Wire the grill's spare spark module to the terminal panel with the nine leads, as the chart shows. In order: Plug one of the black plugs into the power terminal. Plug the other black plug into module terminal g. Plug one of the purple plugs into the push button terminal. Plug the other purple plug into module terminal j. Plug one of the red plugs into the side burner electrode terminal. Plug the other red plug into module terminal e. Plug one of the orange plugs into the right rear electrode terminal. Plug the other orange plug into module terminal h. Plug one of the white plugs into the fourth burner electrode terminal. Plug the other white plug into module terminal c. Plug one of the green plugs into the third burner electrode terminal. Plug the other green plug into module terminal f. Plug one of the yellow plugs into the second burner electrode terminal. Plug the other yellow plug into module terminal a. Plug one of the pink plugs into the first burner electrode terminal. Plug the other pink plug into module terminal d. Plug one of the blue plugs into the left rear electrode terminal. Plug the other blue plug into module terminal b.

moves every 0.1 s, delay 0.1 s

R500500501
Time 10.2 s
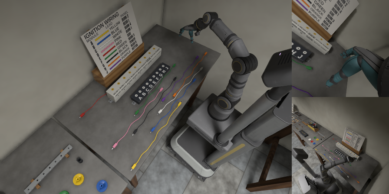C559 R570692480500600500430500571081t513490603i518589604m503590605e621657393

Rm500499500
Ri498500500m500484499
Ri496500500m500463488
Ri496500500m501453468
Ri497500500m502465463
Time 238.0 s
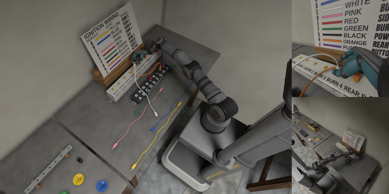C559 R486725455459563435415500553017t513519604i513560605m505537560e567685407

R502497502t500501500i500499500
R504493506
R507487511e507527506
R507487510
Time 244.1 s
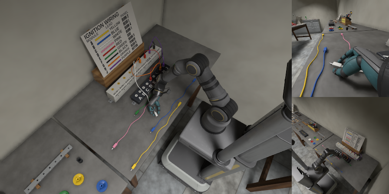C559 R521751373529569434408500460011t513523604i513556605m505537562e564656389

Ri500496500
Rt500503500i500496500
Rt500503500i500496500
Rt500503500i500495500
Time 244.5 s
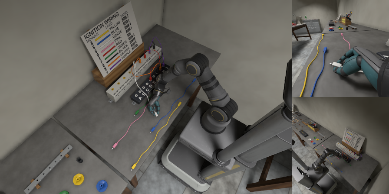C559 R521751373529569434408500460005t513526604i513552605m505537562e564656389

Rt500504500i501495500
Rt500504499i501495499
Rt501513496i502487495m500500498
Rt502521491i504480490m500500497
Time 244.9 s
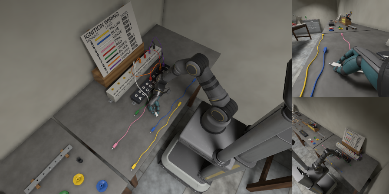C559 R521751373529569434408500460003t513528605i513550606m505537562e564656389

R500498501t502523490i504479489
R499493502t503524489i505478489m500500497
R499488504501499501500t503523490
R499482505503499502500m500500497
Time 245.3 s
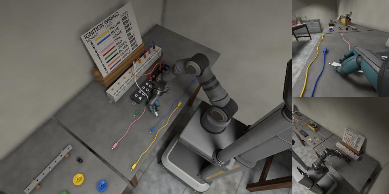C559 R521750373529570434408500460001t513529604i513549605m505537559e564655389

R499480508505498504500
R498479510508497506500
R498482512511496509500m500500498e514482492
R499485513514495511500
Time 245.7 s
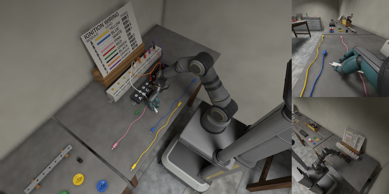C559 R520743377526576440410498457001t513529604i513549605m505537556e567650386

R500488514516495513500
R500489514517495513500m500500498
R499490514517495514500
R499490514517494513500
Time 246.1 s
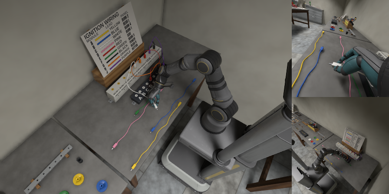C559 R519739382516590458413493451001t513529604i513549605m505537554e572644382

R500491513517494513500
R500491513517494513500
R500491513517494514500
R500491514517494514500
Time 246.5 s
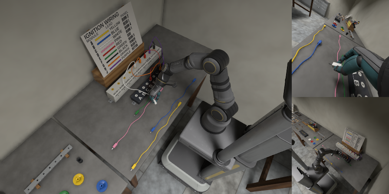C559 R519736387502598479419490443001t513529604i513549605m505537553e577639378

R500491514517495513500
R500492514517495513500
R500492514517495513500
R500492514517494514500
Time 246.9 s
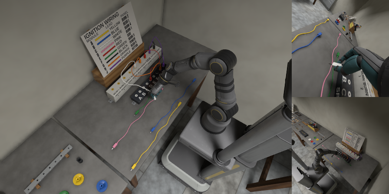C559 R518733393486599500425489435001t513529604i513549605m505537553e582635374

R500492514517494514500
R500493514517494513500
R500493514517495513500
R500493514517495513500
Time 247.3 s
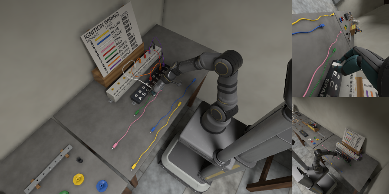C559 R517731398470594517431491428001t513529604i513549605m505537553e586633371

R500493514517495514500
R500494515517494513500
R496496516516495512500
R491499518513496510500
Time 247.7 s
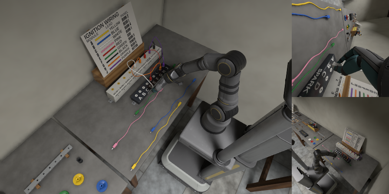C559 R517728404452580535438497422001t513529604i513549605m505537553e589632370

R483504520509497508500
R477509523506498505500
R474512523
R474513521
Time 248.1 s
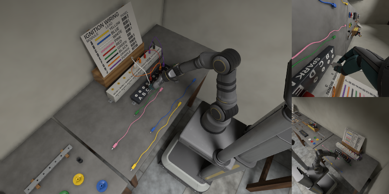C559 R511729411444572541440500420001t513529604i513549605m505537553e586635375

R479511516
R486508511
R492505506
hold
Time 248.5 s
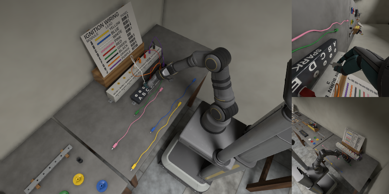C559 R503733417443571542441500420001t513529604i513549605m505537553e581640382

hold
hold
hold
hold
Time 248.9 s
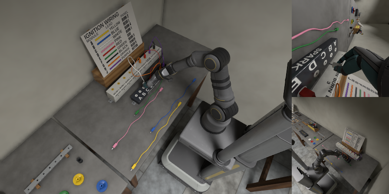C559 R502733417443571542440500420001t513529604i513549605m505537553e580640383

R500500500500499500500
hold
hold
hold
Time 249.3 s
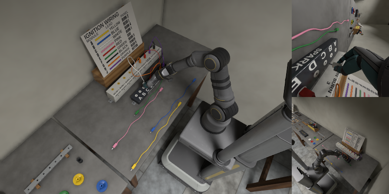C559 R502734417443571542441500419001t513529604i513549605m505537553e580640383

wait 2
R500502502498500500500
R499504502497500500500
R499506502
R499505501
R500505501
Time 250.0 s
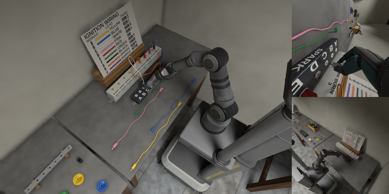C559 R502735418443572540441498419001t513529604i513549605m505537553e579642384

R500504501
R500505501
R500506500
R500507500
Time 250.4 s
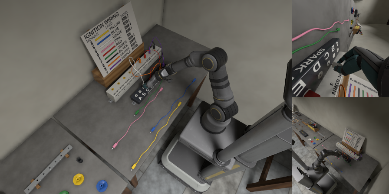C559 R502737418443572540441498419001t513529604i513549605m505537553e579643385

R500507500
R500508501
R500509501
hold
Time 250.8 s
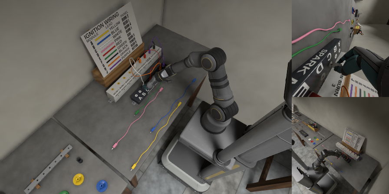C559 R502739418443572540441498419001t512530604i513549605m505537553e578644387

hold
Rt506523490m500501499
hold
hold
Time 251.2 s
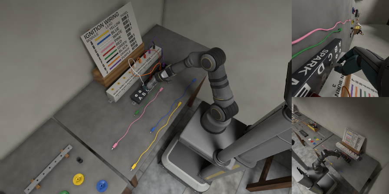C559 R502740418443571540441498419001t511530604i513549605m505538553e578644387

hold
R500501501t505520492i504481492
R500499501t502509497i501492497
R500499500t500499500i500501500
R500498500
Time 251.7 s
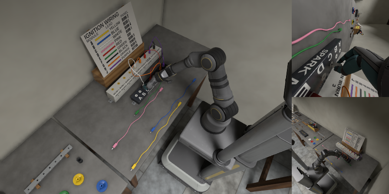C559 R502739418443572540441498419002t512529604i513550605m505538553e578644387

R500493501t500498500i500501500
R499488501t500498500i500501500
R499485502t500497500i500503500
R499487502
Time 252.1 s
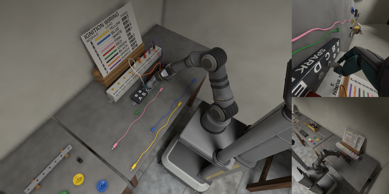C559 R502737418443572540441498419006t512526604i513552605m505538552e578643386

R500492502t500498500m500499502
R500496501m500500504
R500499500t501499500i500501500m500499507
hold
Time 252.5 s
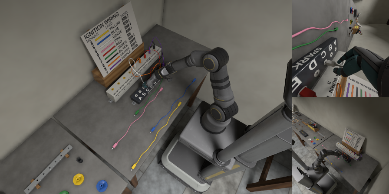C559 R502734418443572540441498419009t512524604i513554605m505537555e579641384

Rm500501503
Rt501502500i500497500m500500504
Rt500504500i500495500
Ri500495500
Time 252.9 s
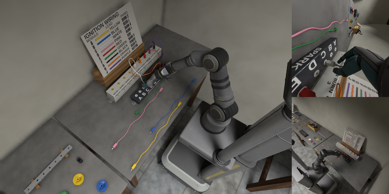C559 R502734418443572540441498419008t513525604i513554605m506537561e579641384

Rt500504500i500495500
Rt500503500i501495500
Rt500503500i501494500
Rt500503500i501494499
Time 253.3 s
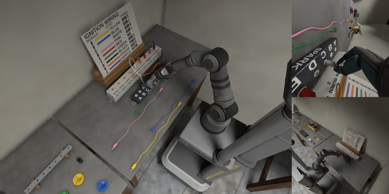C559 R502734418443572540441498419000t513529604i514548606m506537563e579641384

Rt500504500i500497499
Rt500500499
Rt500506498i501492497m500500499
Rt501512496i502485495m500500497
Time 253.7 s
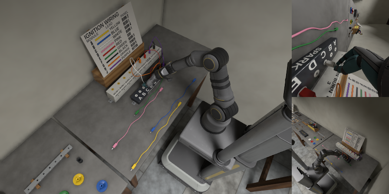C559 R502734418443572540441498419000t513530604i514546606m506537563e579641384

Rt501516495i503482493
Rt502515494m500500497
R500503501t502516494m500500497
R500507501i503482492
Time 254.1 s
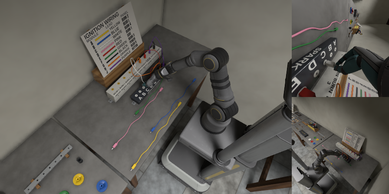C559 R502734418443572540441498419000t513531604i515544606m506537559e579641384

R501510501m500500497
R501513501e500507509
R501514502m500500497
R501514503
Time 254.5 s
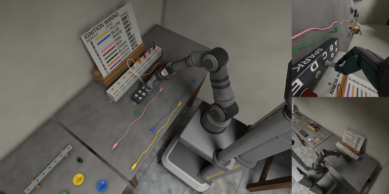C559 R502736418443571540441498419000t510531604i514545606m506537556e579642385

R502513503
R501514503499500499500m500501498
R502516503
R501517504
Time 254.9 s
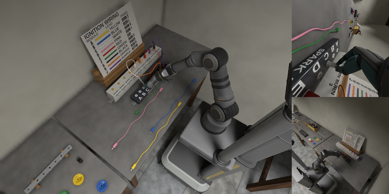C559 R502736418441571539442497419000t508532604i514545606m506537553e579643387

hold
R501516504
R500510503
R499503503
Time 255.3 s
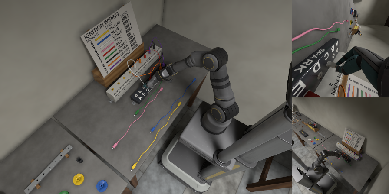C559 R502737418441570539442496419000t508532603i514545606m506538553e579644387

R499499502
R499496502
hold
R500497502
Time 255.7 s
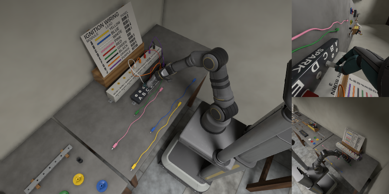C559 R502736418443572539442497419000t510531604i514545606m506538553e580643386

hold
R500498501
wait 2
Ri503483493
Rt502507497i501493496m500499503
Rt501496500i499507500m500500505
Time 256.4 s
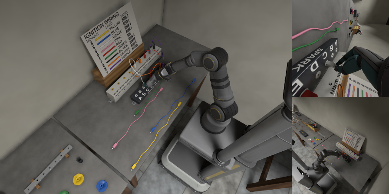C559 R501735418443572539442498419000t511531604i514544606m506538553e580642385

Rt501489500i499514499m500498507
Rt501488501i499515500m500500504
Rt500491500
Rt500497500i500504500m500500502
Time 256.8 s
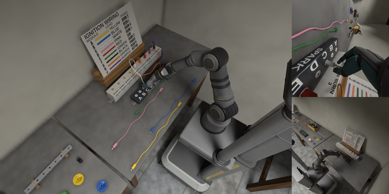C559 R502735418443572539441498419007t513525604i513553605m506536559e580642385

Rm500500502
Rm500500503
R502498499
R504495498
R509491494
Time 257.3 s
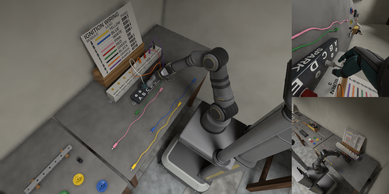C559 R502735418443572539441498419016t513519604i513559605m506537562e580642385

R515486490
R523480485
R529475482500501500500
R534475484499503500500
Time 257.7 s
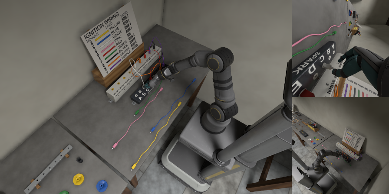C559 R507730414443572539441498419016t513519604i513559605m506537562e584638380

R535478489498506500500
R535485500496510499500
R533492512495514499500
R532499522494517499500
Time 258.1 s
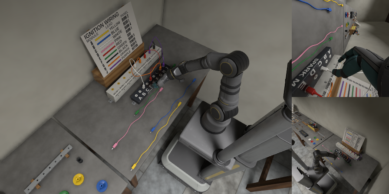C559 R519722410446573542436496423016t513519604i513559605m506537562e592631368

R531503528493519499500
R531505531493520498500
R531506532493521498500
R531506532493521498500
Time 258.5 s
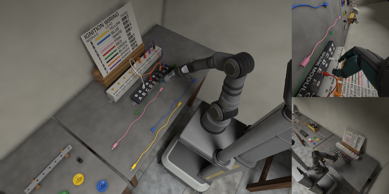C559 R531723419457577547420492440016t513519604i513559605m506537562e595630366

R530506532493521499500
R530505532494521499500
R530506532494521499500
R531505532494521498500
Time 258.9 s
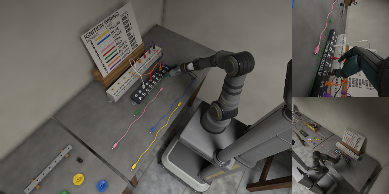C559 R543725431471582549407489464016t513519604i513559605m506537562e596631369

R530506532493521498500
R530505533493521498500
R528506533494522499500
R523506532494522498500
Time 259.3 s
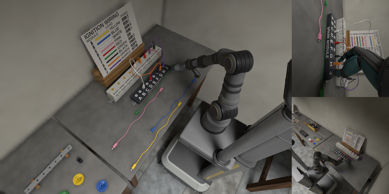C559 R554727443486587548401489491016t513519604i513559605m506537562e596632372

R515507531495521498500
R504507530496521497500
R495508530497521497500
R488509529498522496500
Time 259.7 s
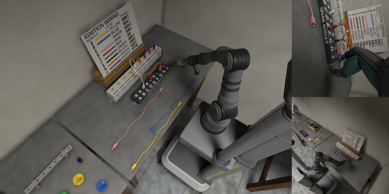C559 R561730454500590544402491518016t513519604i513559605m506537562e595634377

R484510529498521496500
R484512527498519496500
R486515524498516497500
R491517519499512497500
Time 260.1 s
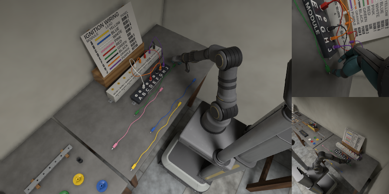C559 R557734464516591539410497543016t513519604i513559605m506537562e590637382

R494517514500508498500
R498515510
R500511506
R501506503
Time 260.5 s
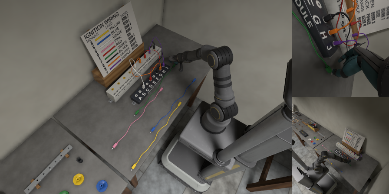C559 R555740470523591535416500554016t513519604i513559605m506537562e584642388

R501502501500500500500
hold
hold
R501505502500501500500
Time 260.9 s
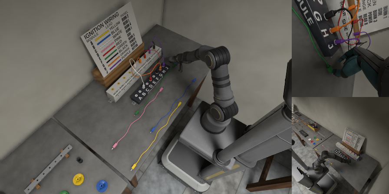C559 R555742471523591535416500554016t513519604i513559605m506537562e583643388

R503510504501502499500
R505517507
R507519509501502499500
R506518508
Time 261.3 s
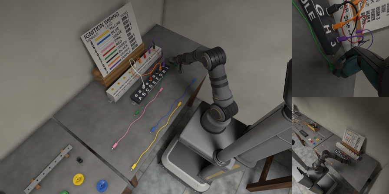C559 R556746472524590536417500556016t513519604i513559605m506537562e580645390

R505514506
hold
R501503501
hold
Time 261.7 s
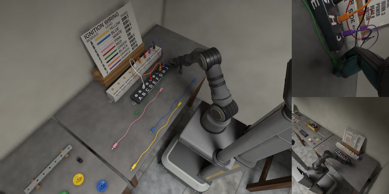C559 R558750474525590535418500557016t513519604i513559605m506537562e577649393

hold
Rt500505500i500496500
hold
Ri500496500
Rt500504500i500496500
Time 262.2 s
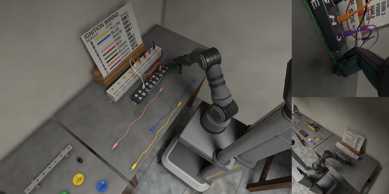C559 R558751474525590536418500557010t513523604i513556605m506537562e577649393

R500500501i500496500
Rt500504500i500496500
Rt500504500i500496500
Rt500504500i500496500
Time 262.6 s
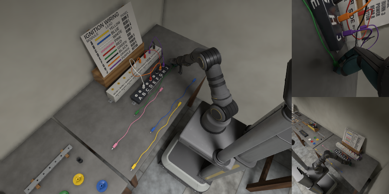C559 R558751474525590536418500557005t513527604i513552605m506537562e577649393

Rt499500500i500499500
Rt501508497i502491497m500500499
R500500500t502517493i503483493m500500497
Rt503523490i504478490
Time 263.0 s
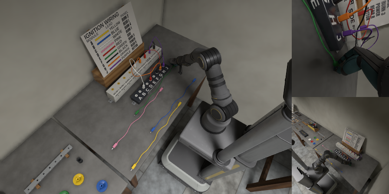C559 R558751474525590536418500557002t513529604i514550605m506537562e577649393

R500497500i504479490m500500497
R500493499i504478490m500500497
R499486498501500501500
R499479497501502502500m500500497
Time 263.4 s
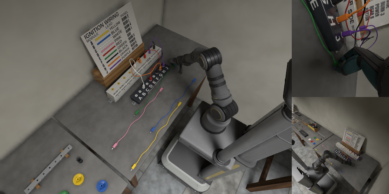C559 R558749474525590536417500556001t513530604i514549605m506537558e577649392

R499472496501503505500
R500466494502506509500
R501464493503508513500m500500498
R502463491504510516500
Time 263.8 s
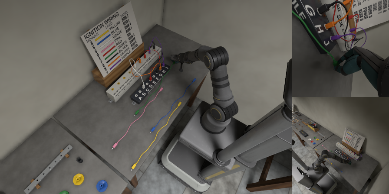C559 R558739472519591537421493561001t513530604i514549605m506537556e581643388

R502464491504510518500
R502464491504511519500m500501498
R502465491504511519500
R502465491504512519500
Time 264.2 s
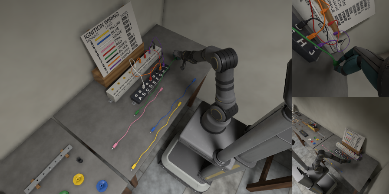C559 R558726469503592540433473569001t513530604i514549605m506538553e586637379

R502465491504512519500
R502465491504511519500
R502467491504511519500
R500468491504511519500
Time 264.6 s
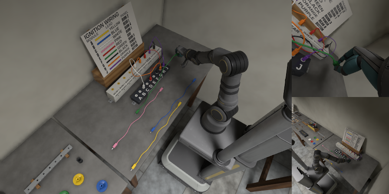C559 R558713466488588545453455576001t513530604i514549605m506538553e591632370

R495472490503512519500
R487477489501512519500
R478484488500512519500
R470490487499512519500
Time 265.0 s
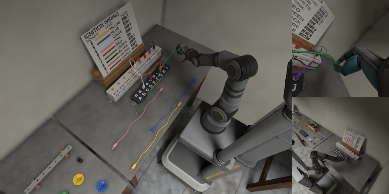C559 R555703462474582550477444580001t513530604i514549605m506538553e596629362

R464496486497512519500
R460500485496512519500
R458501485496512519500
R458502485496513519500
